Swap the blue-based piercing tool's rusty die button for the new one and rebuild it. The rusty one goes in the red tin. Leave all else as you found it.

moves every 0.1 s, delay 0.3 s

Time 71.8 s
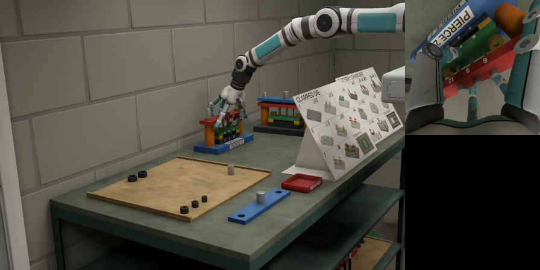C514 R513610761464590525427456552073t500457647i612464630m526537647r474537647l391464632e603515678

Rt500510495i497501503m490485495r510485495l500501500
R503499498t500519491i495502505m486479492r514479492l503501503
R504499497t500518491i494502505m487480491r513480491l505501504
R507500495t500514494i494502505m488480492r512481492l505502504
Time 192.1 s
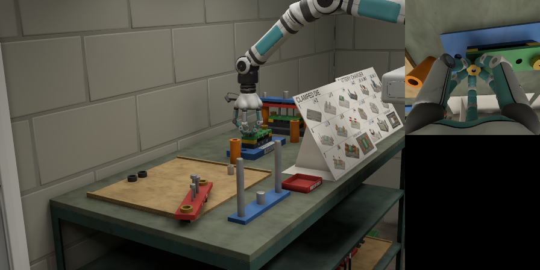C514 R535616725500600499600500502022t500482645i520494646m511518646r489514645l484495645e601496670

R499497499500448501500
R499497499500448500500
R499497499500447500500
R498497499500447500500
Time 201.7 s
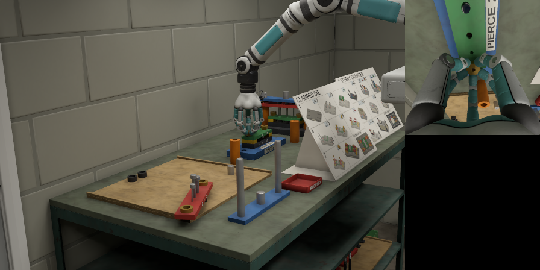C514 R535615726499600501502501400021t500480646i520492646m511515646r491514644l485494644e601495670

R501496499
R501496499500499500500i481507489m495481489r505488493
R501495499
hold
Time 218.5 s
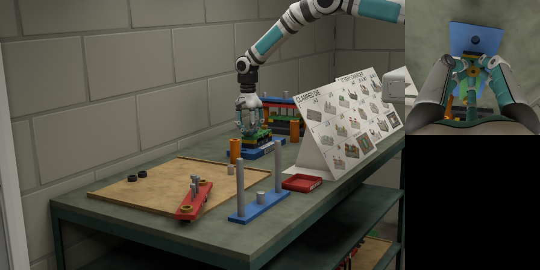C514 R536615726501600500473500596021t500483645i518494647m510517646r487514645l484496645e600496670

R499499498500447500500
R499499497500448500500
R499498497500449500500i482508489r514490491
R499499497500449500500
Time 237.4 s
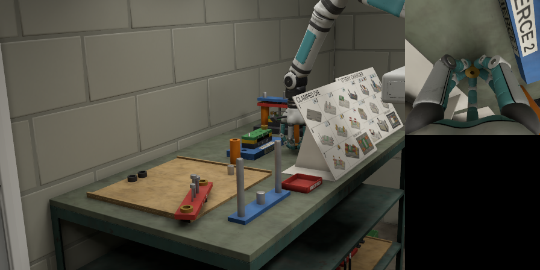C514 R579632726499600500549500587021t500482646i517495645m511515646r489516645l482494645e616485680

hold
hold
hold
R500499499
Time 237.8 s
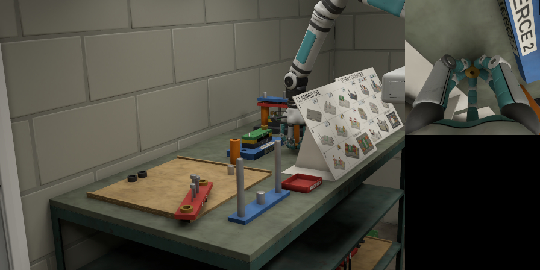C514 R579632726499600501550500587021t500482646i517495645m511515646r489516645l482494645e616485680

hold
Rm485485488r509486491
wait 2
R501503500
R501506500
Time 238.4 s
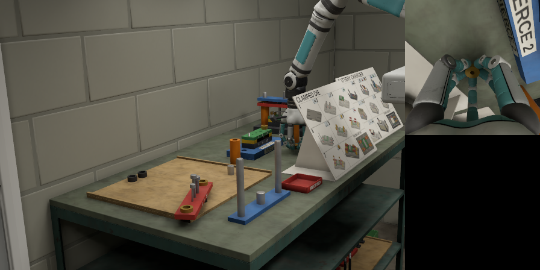C514 R579632726499600501550500587021t500482646i517495645m511515646r489516645l482494645e616485679

R502508500
R501507500
R501504500
hold
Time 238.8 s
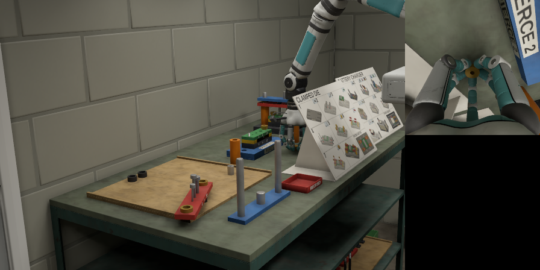C514 R579633726499600501550500587021t500482646i517495645m511515646r489515645l482494645e615486680

hold
R501499500
hold
hold
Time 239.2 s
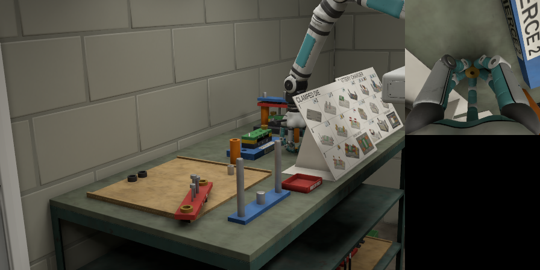C514 R579635726499600501550500587021t500483646i517495645m511515646r489516645l482494645e615488681

hold
Rt500509496i490501495m491490493r506491495l511505494
Rt500501499i498500499m498498499r501498499l502501499
Rt500499500i501500500m500501500r500501500l499500500
hold
Rt500499500m500500499r500500499
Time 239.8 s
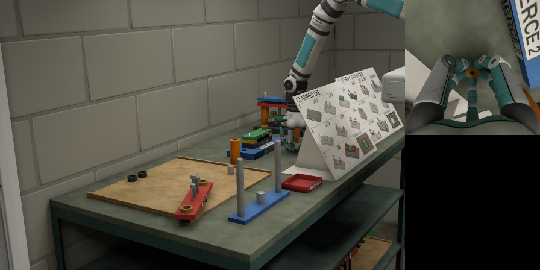C514 R579635726499600501550500587021t500482646i517495645m511515646r489516645l481494645e615488681

Ri500499500m500500499r499500500l499500500
Rt500496500i503498500m502503500r497503500l496499500
Rt500492500i506497500m503505500r496505500l494498500
Rt500491500
Rt500493501r498502501l497499501
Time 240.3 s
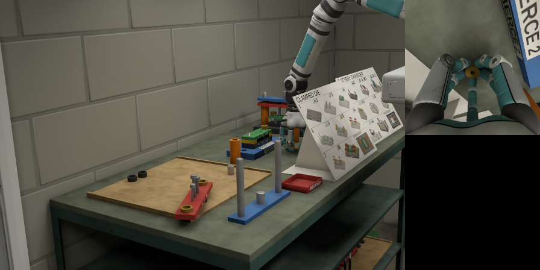C514 R579635726499600501550500587025t500480646i519495646m512517646r488517645l480493646e615488681

Rt500495501r500500501l500500501
Rt500501499i496501499m498497499r502498499l503501499
Rt500509496i488504495m493490495r507491495l511503495
Rt500515494i481506491m489484491r511486491l517506491
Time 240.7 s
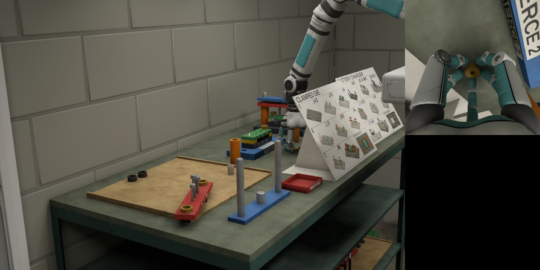C514 R579635726499600501550500587038t500472646i524492646m515521646r484522646l474492646e615488681

Rt500513495i484505491m490486491r510487492l515505492
Rr507491494
R501495499t500499500i497502498m497497498r502498499l504502498
R500488499t500495502i502500501m501502501r498503502l498500501
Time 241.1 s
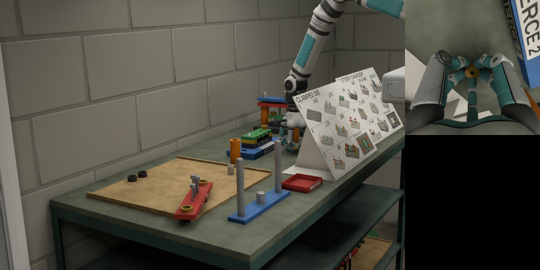C514 R579635726499600501550500587023t500479643i517494643m511515643r488516643l480493644e615488681

R500480500500503500500t500495502i504500502m501503502r497504502l497500501
R500473500500507500500t500496502i503499502m502503502l497500501
R496468505500517500500t500497502i506498502m504506502r497504502l496499502
R489464511499529500500i505498502m503505502r498503502
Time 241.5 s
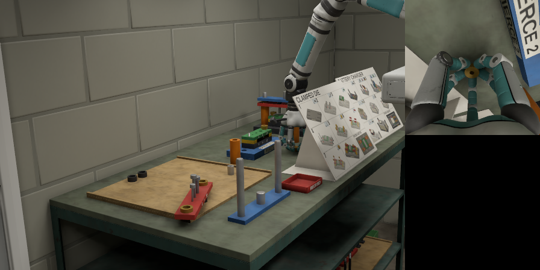C514 R579633726499600501550500587024t500479644i518494644m512515643r488516643l480493644e616486680

R481465518499540500500
R475470525499547500500m501501501
R473474527499550500500
R473476528499551500500
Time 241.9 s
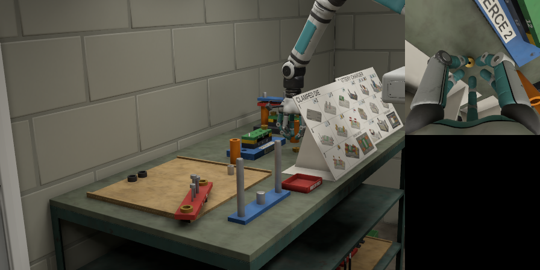C514 R577620729499600501570500571035t500474646i523492646m515520646r485521646l476492646e618478677

R472476528500551500500
R472477529500549500500
R475489525500541500500
R482508519500531500500
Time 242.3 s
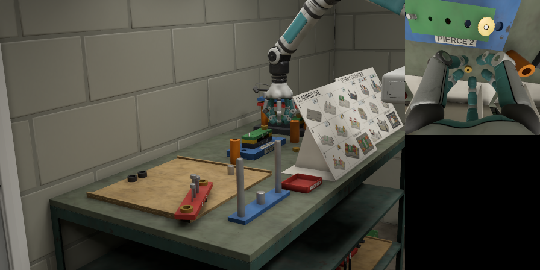C514 R565608740500600500600500506037t500474646i525492647m516522647r484521646l475492646e616482678

R490518510501520500500
R497517504501510501500
R500510500501504501500
hold
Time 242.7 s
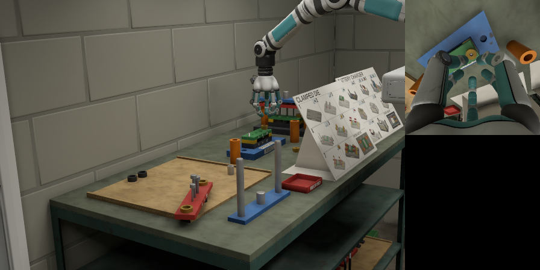C514 R554604751500600499585499447037t500474646i525492647m516522647r484521646l475492646e612495681

hold
hold
R501504500
R501508499499499500500
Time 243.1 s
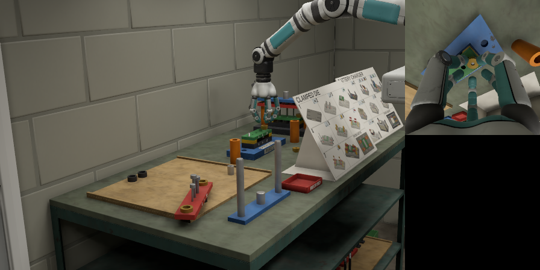C514 R553609752500600500579500439037t500474646i525492647m516522647r484521646l475492646e611499682

R502511499
R502511499
R501510500
R500507500
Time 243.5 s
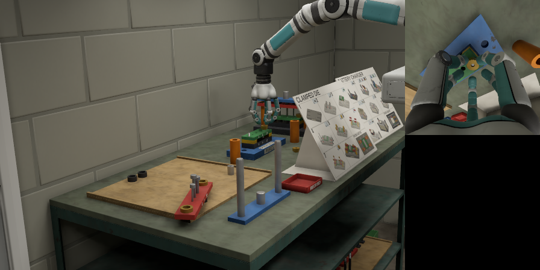C514 R553611752500600500579500439037t500474646i525492647m516522647r484521646l475492646e611501682

R501504499
R501501499
hold
hold
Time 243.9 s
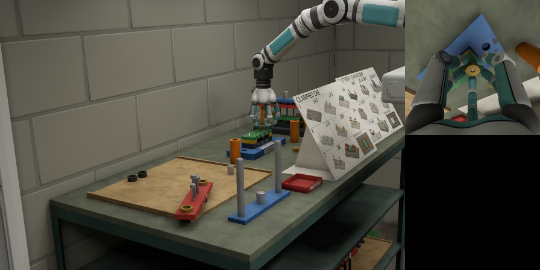C514 R553616752500600499580499439037t500474646i525492647m516522647r484521646l475492646e610505683

R501499499500498500500t500503500i497501500m498497500r502498500l503501500
R501499499500496500500t500505500i495502500m497496500r503496500l504501500
R501499499500496500500m497495500l504501500
R501499500500495500500t500505500i495502500m496495500r503496500l504501500
R501499500500490500500t500504500i496501500r503496500l504501500
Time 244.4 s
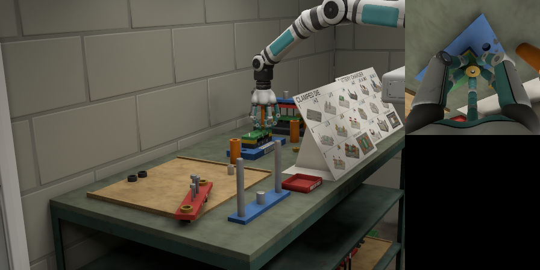C514 R553617752500600499581499441034t500475646i524492647m515520647r485521647l476492646e610505683

R501499499500484501500t500503498i494502497m496494496r503495497l505502497
R501498499500469501500t500511493i484505490m490485489r510486490l515505491
R501498500500454500500t500518488i475508482m485477481r516479483l523508484
R501498500501448500500t500521487i472509479m483474478r517478480l526510481
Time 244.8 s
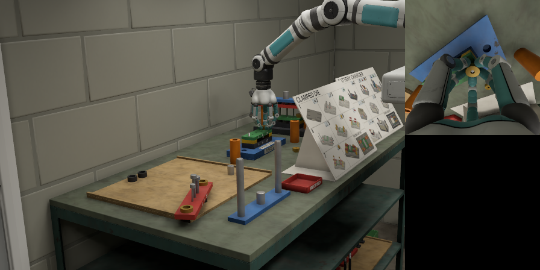C514 R553617752500600499587499452025t500480647i519494647m512517648r488517647l481493647e610505683

R501497499501447500500t500522486i470509477m484472477r519476478l527511479
R501497499500447500500i470508478r519477479l527511480
R501497500500446500500l526512480
R501496500500446500500
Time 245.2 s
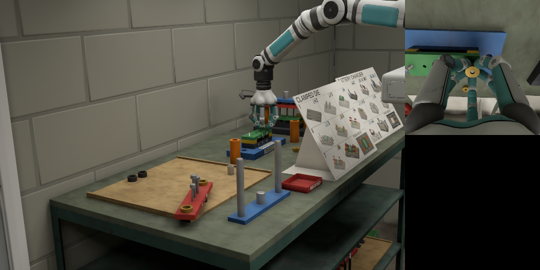C514 R553617752500600500599500517021t500482645i517495645m509516645r489514645l483493644e610505683

R501496500500447500500m486471478
R500497500500447500500
R501497500500447500500
R500496500500446500500
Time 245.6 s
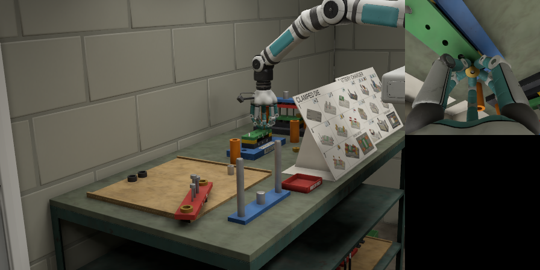C514 R553617752501600500556500583020t500482645i517495645m509516645r489514645l483493644e610505683

R500497500500446500500
R500497500500448500500
R501496500500449500500m486471477l525512481
R501496499500449500500
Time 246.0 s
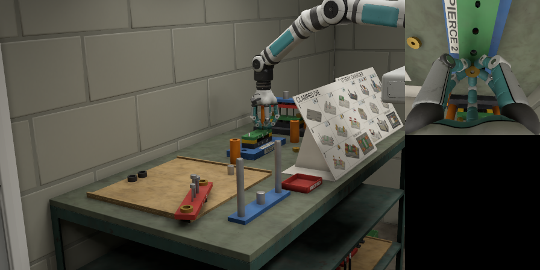C514 R553617752501600500479500598020t500482645i517495645m510516645r490514645l483494644e610505683

R500497499500449500500
R500497499500449500500
R501496499500449500500
R501497499500449500500
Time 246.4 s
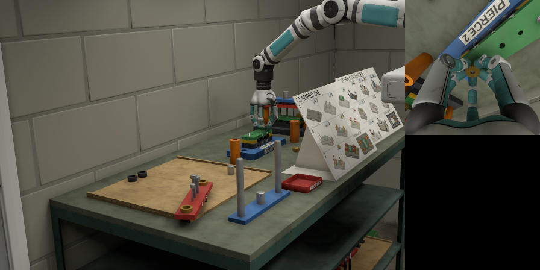C514 R553617752500600500417500555020t500482645i517495645m510516645r490515645l483494644e610505683

R501497499500449501500i470508477m487470477r517476479
R501496499500449501500
R501496499501449500500
R501497499501450500500
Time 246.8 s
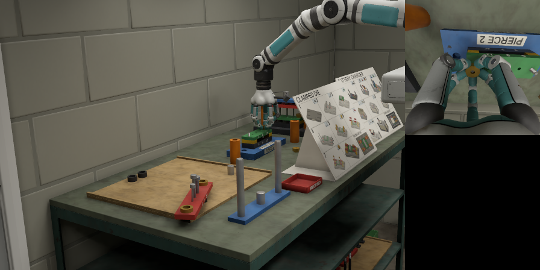C514 R553617752500600500402500482020t500482645i517494645m510515645r490515645l483494644e610505683

R501497499500450500500
R501496499500449500500
R501496499500449500500
R501497499500449500500
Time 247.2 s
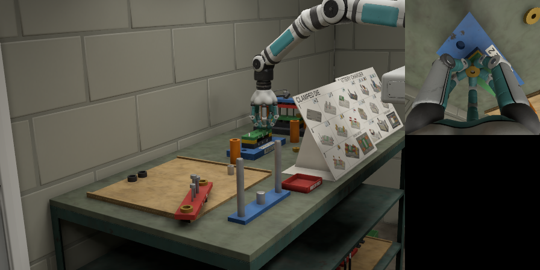C514 R553617752500600500441500419020t500482645i517494645m511515645r490515645l483494644e610504683

R501496500500448501500
R501496500500455501500i469510477m487470477r516476480l524511482
R501497500500475500500
hold
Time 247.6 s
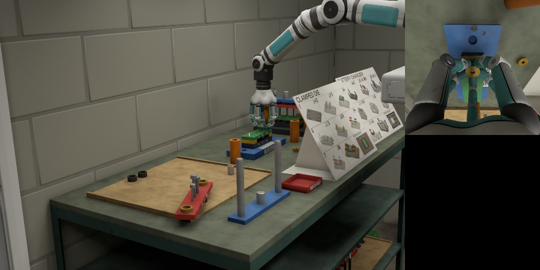C514 R553617752500600500514499401020t500482645i517494645m511515645r490515645l484494644e610505683

hold
R501497500500502501500t500519488i473509481m487473481r513479484l521510486
R501497500500504501500t500508496i488504493m495488494r506490494l509504495
R501497500500505500500t500499500i499500500m499500500r500499500l500499500
